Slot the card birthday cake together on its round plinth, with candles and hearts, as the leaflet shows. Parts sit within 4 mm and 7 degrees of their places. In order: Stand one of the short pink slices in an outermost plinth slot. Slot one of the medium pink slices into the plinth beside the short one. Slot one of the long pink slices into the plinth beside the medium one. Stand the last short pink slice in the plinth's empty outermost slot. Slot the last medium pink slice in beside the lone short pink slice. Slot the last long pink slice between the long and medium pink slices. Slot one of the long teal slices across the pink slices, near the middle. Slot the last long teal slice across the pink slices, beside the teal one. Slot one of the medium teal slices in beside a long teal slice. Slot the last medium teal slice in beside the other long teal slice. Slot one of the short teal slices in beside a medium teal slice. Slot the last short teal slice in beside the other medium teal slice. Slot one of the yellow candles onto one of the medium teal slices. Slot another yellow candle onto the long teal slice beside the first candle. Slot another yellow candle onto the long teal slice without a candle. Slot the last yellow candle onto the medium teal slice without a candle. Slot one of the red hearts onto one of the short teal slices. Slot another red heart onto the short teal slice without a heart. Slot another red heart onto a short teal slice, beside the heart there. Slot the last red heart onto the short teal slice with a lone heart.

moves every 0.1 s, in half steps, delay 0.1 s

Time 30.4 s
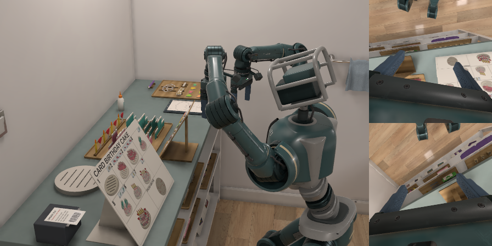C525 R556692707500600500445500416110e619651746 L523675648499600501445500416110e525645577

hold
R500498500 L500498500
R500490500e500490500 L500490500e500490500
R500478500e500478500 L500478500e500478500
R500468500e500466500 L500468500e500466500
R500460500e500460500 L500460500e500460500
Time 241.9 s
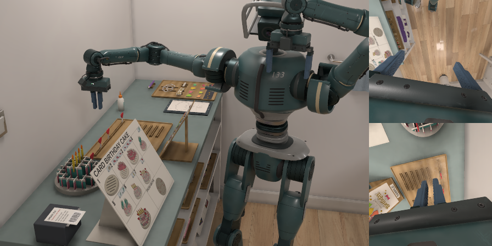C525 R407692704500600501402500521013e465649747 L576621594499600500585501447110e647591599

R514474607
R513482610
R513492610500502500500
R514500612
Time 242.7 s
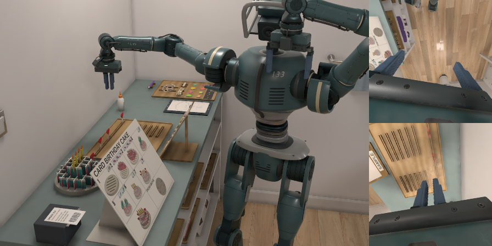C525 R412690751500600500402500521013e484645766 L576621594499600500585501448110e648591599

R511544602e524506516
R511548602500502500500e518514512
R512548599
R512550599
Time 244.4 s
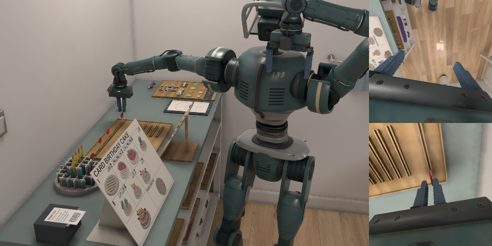C525 R417736792499600500403499522013e486662766 L576621594499600499585500447110e647591599

R496522502497498499500
R497530499
R500532500
R500526500
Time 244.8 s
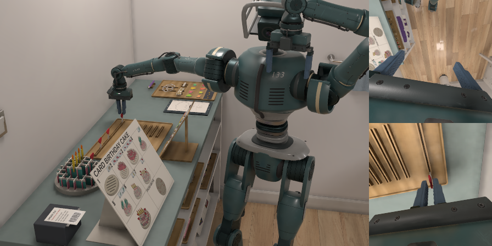C525 R416740792500600499402500522013e483665764 L576621594499600499585500447110e647591599

R500518500
hold
hold
hold
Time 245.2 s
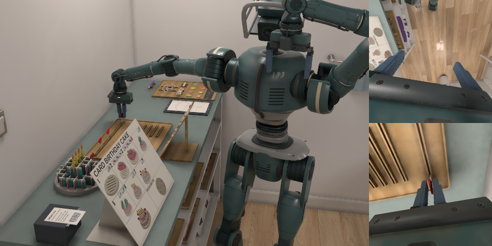C525 R416744792500600499402500521013e482667763 L576621594499600499585501447110e647591599

R500500500500500500487
hold
hold
hold
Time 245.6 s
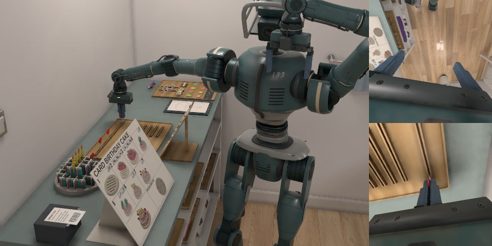C525 R416744792500600499402500521003e482667763 L576621594499600499585500447110e647591599

hold
R500500500
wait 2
R500484500
R500462500
R500438500
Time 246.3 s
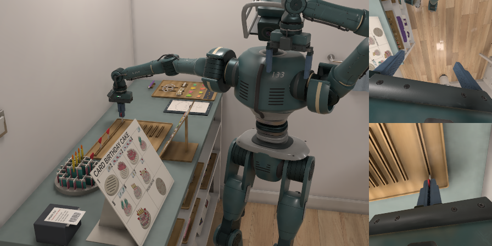C525 R416741792500600499402500522003e483666763 L576621594499600499585500447110e647591599

R500418500
R500402500e519456518
R500394500500502500500e515460515
R497390497
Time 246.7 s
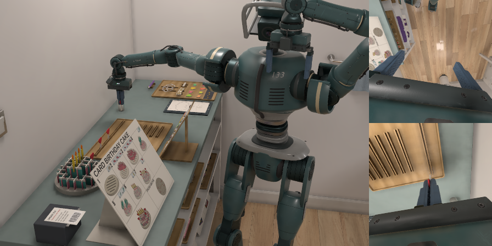C525 R416723792500600499402500522003e486657767 L576621594499600499585500448110e647591599

R495392489
R487418455
R477450423
R472478401500502500500e489492494
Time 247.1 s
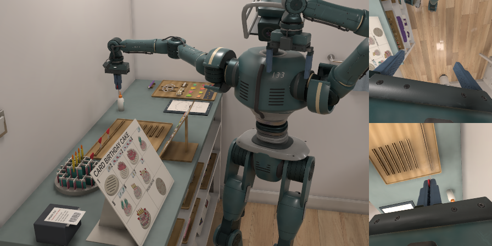C525 R414703785500600499402500522003e488648768 L576621594499600499585500447110e647591599

R469494393e484500489
R470500391e478504485
R470502391498502501500e467502479
R468500392e467504475
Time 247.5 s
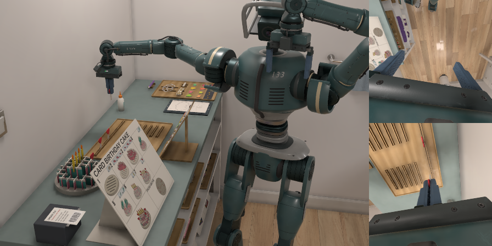C525 R408701763500600500403500523003e485647766 L576621595499600499585500447110e647591599

R468500392500502500500e458508468
R471500393
R471502393500502500500
R471502393
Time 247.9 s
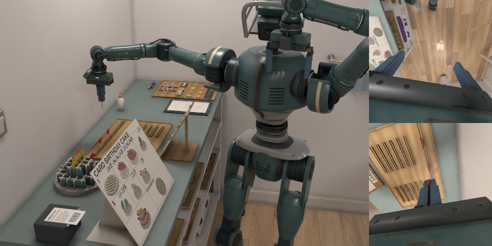C525 R401701736500600500403500525003e474648757 L576621594499600499585500447110e648591599

R468500392498502501500
R469500393
R469500393500502500500
R470500391500502500500
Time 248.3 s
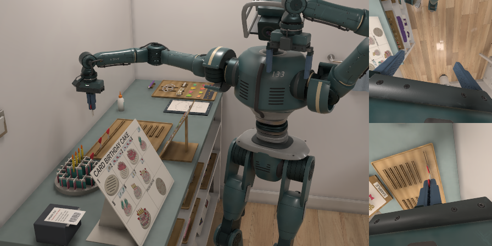C525 R395701716500600499403500526003e466649748 L576621594499600499585500447110e648591599

R470500391
R471500397500502500500
R472500405
R479500426499502503500
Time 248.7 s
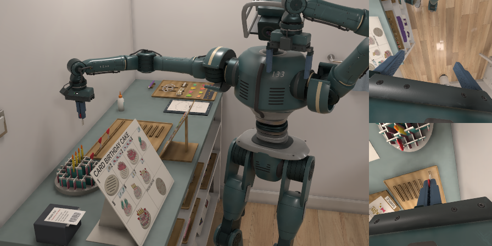C525 R389701693501600499404501528003e456652731 L576621594499600499585500447110e648591599

R487500451
R494500476
hold
hold
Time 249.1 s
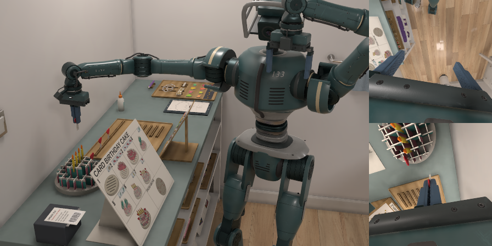C525 R387701684500600499404500528003e453653721 L576621594499600499585500447110e648591599

hold
B504501502
B515505507
B530511514
R499502492502500499500 B543515520
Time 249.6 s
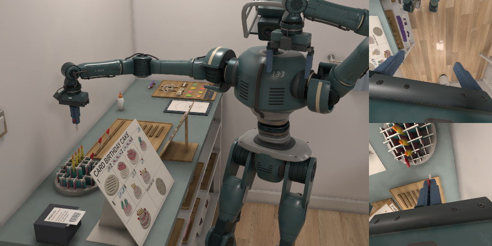C525 R386701681500600498404500528003e452653717 L577621593499600499586500448110e648591597

B549517522
R499500498 B547517521
B538514518
B524508512
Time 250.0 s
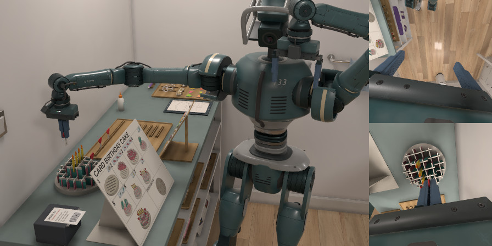C525 R383702647500600499402500522003e446653688 L578621571499600500589500454110e649591581

hold
hold
hold
hold
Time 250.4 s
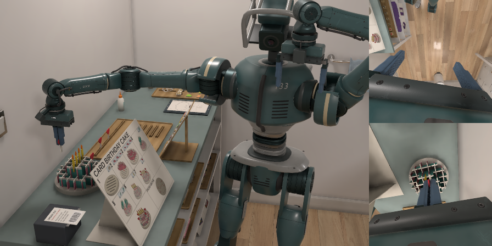C525 R382701637500600499402500520003e444653679 L579621565499600500590501455110e649591576

hold
hold
hold
R500524500
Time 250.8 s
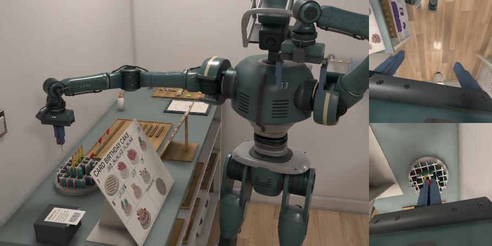C525 R382701637500600499402500520003e444653680 L579621565499600499590501455110e649591576

R497552499
R497578499502500499500
R498588501
R501578502
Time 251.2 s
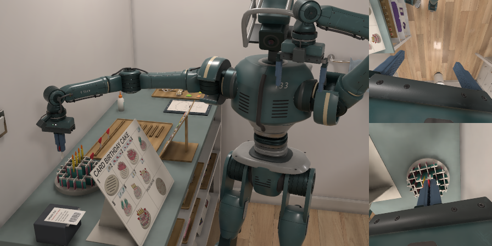C525 R382711637501600499402501520003e444656679 L579621565499600499590501455110e649591576

R501556502
R500534500
R500518500
R500510500
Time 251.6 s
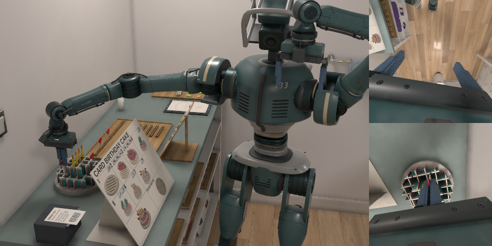C525 R382724637501600500402501520003e445660677 L579621565499600499590501455110e649591576

R500508500
hold
hold
R500500500
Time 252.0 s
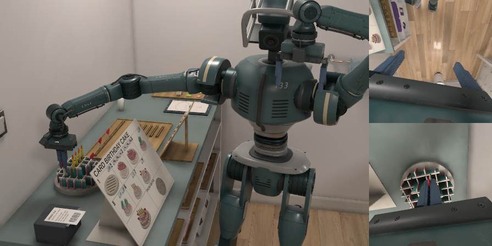C525 R382726637500600499402501520003e445660677 L579621565499600499590500455110e649591576

hold
R500502500
R500510500501500502500
R500518500
R500520500
R499518498
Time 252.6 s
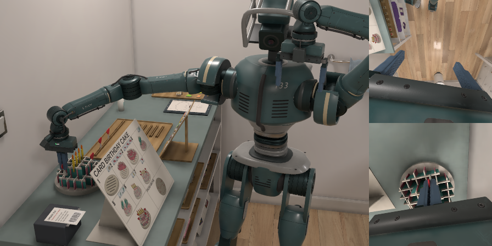C525 R382729637500600500402500520003e445661677 L579621565499600499590500455110e649591576

R499516498
R500516500
R501516502
R500516500
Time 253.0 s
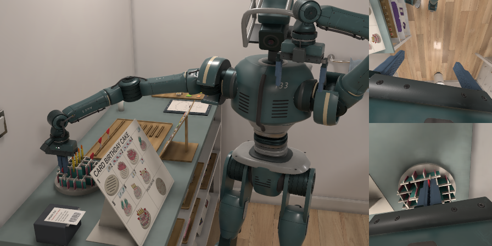C525 R382733637500600500402500520003e445662676 L579621565499600499590500455110e649591576

R498516501
R500514500
R500508500
hold
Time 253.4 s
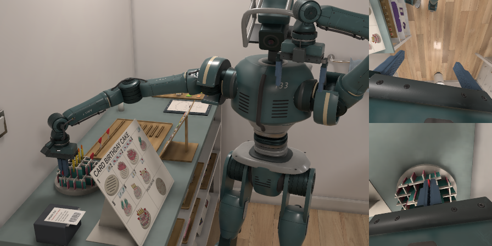C525 R382735637499600500402499520003e445664675 L579621565499600499590501455110e649591576

hold
hold
R500502500
hold
hold
hold
R500500500
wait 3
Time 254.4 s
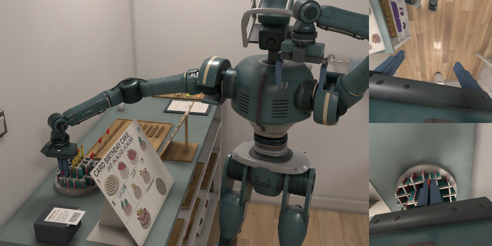C525 R382735637500600500402500520003e445664675 L579621565499600499590501455110e649591576

R500500500500500500510
hold
hold
hold
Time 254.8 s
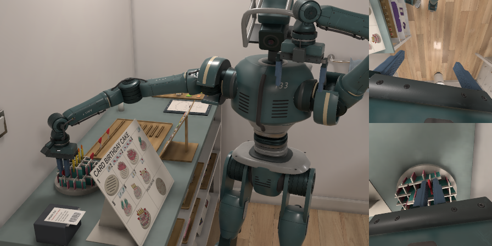C525 R382735637500600500402500520013e445664675 L579621565499600499590500455110e649591576

R500496500
R500476500
R500450500
R500420500
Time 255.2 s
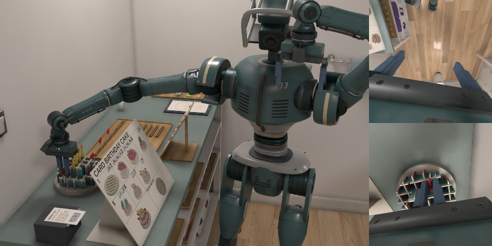C525 R382732637500600500402500520013e445663676 L579621565499600499590500455110e649591576

R501402504
R504396518
R510402537
R514418563
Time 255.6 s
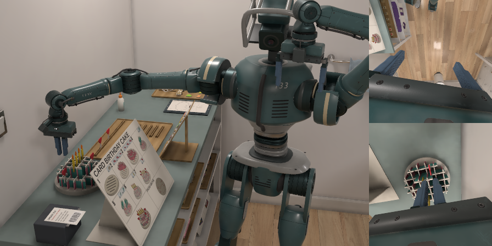C525 R382711640499600500402499520013e445657681 L579621565499600499590500455110e649591576

R519434584499502498500
R522440592
R522442594
R524450597
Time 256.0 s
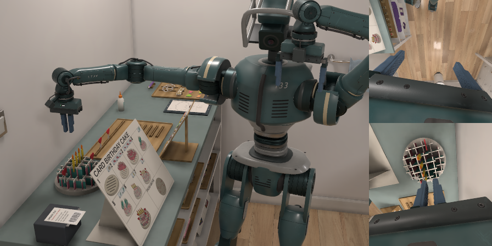C525 R387694660499600499402500520013e450650700 L579621565499600499590500455110e649591576

R523462602502502499500
R524480606e538488565
R525496608e542492564
R525514608e545492561
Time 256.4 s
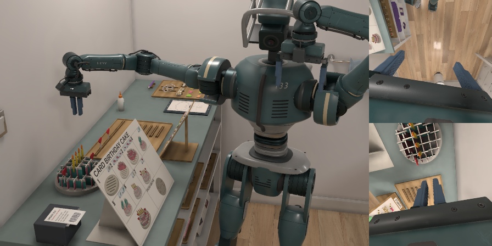C525 R392689683499600500402499521013e459647715 L579621565499600499590501455110e649591576

R524530604499500498500e545496555
R524546599
R523556596
R522560594502502499500
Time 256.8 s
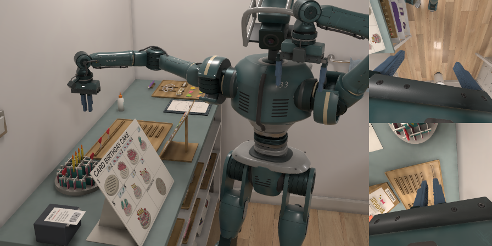C525 R396697702500600500402500521013e467647724 L579621565499600499590501455110e650590576

R521564588
R517578570
R513594553e512524511
R507602527e500532500 Le498504501
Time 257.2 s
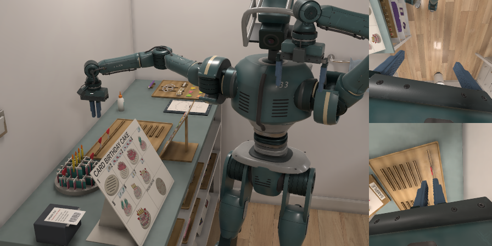C525 R400716720500600500402500522013e474649730 L579621565499600499590501455110e649591576

R503600509e489532491
R501582502
R500558500
R500534500
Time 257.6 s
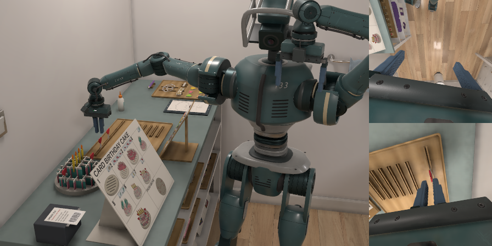C525 R401732721500600501402500522013e472654729 L579621565499600499590500455110e649591576

R500518500
hold
hold
R500502500
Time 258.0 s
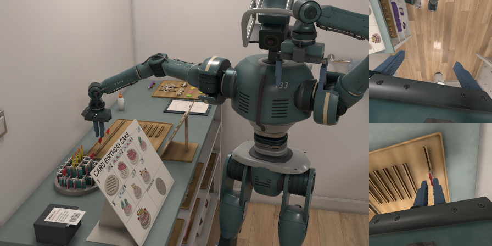C525 R401736721500600500403500522013e471655728 L579621565499600499590500455110e649591576

R500510500498500501500
R498520501
R498528501
R500532500
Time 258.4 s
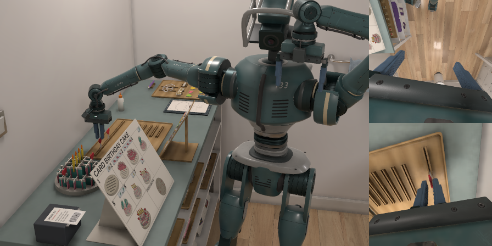C525 R401739721500600500402500522013e471656727 L579621565499600499590501455110e649591576

R500526500
R500516500
R500508500
hold
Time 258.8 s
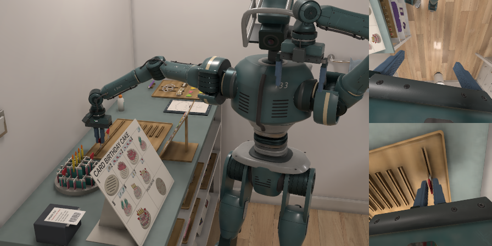C525 R400744721500600500403500522013e469658726 L579621565499600499590501455110e649591576

hold
R500500500500500500487
hold
hold
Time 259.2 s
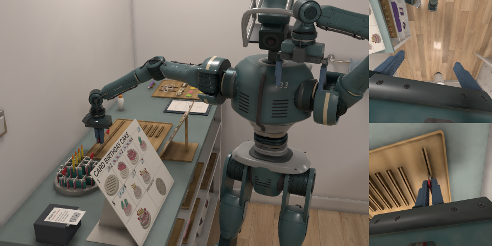C525 R400744721500600500403500522004e469658726 L579621565499600499590500455110e649591576

hold
hold
hold
R500484500
R500464500e512490511
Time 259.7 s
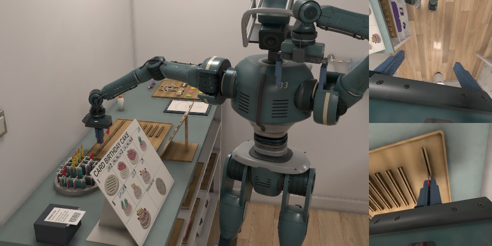C525 R400744721500600500403500522003e469658726 L579621565499600499590500455110e649591576

R500442500e520486517
R500424500
R500408500
R500398500
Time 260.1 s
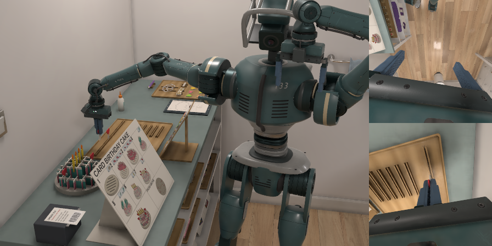C525 R400730721499600500403500522003e472654729 L579621565499600499590500455110e649591576

R499394498e511474509
R498396492e510480505
R497414465
R495440432
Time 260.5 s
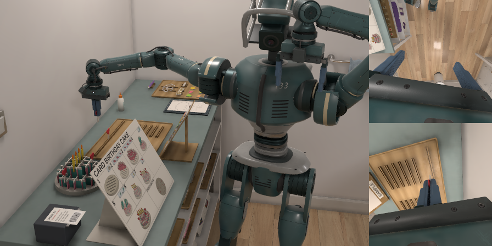C525 R400707720499600500403499522003e475648731 L579621565499600499590500455110e649591576

R492468406
R493492395
R493500391e465508471
R492500391500498500500
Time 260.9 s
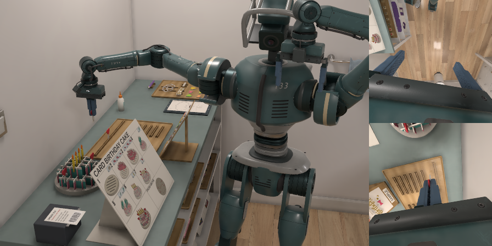C525 R399702700500600500403500522003e471646727 L579621565499600499590500455110e649591576

R492500393
R494502392
R494500392
R492500393498498501500
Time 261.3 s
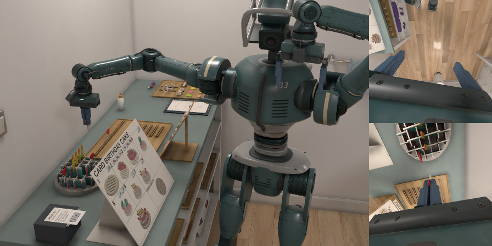C525 R398702674500600500402500521003e460647716 L579621565499600499590500455110e649591576

R492500393
R492502393
R492502393
R493506395500498500500
